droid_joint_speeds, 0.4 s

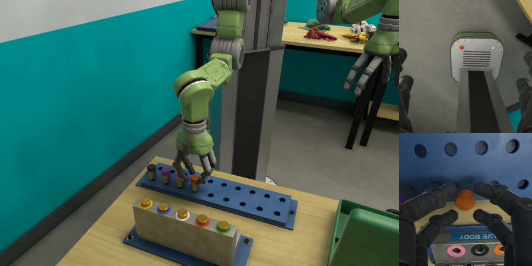R joints 42 -15 17 94 140 119 54, 307 -401 74, 0 0 -100, 72 69 0, 19, tips 18 -17 147, 18 17 147, -18 17 146, -18 -18 146. L joints -18 -46 87 74 114 154 -138, 375 103 283, 0 0 -100, 0 -100 0, 126, tips 18 74 147, 18 -74 147, -18 -74 147, -18 74 147. Torso joints 791. Base. Camera 904 -635 595, -79 33 -51, 39 92 -1

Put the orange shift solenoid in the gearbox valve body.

[0.00, 0.01, -0.01, -0.02, 0.02, -0.03, 0.01, 0.85, 0.000, 0.000, 0.000, 0.000, 0.000, 0.000, 0.000, 0.000, 0.000, 0.000, 0.000, 0.000, 0.00, 0.01, 0.00, -0.01, 0.00, 0.00, 0.00, 0.00, 0.000, 0.000, 0.000, 0.000, 0.000, 0.000, 0.000, 0.000, 0.000, 0.000, 0.000, 0.000, 0.000, 0.000, 0.000, 0.000]
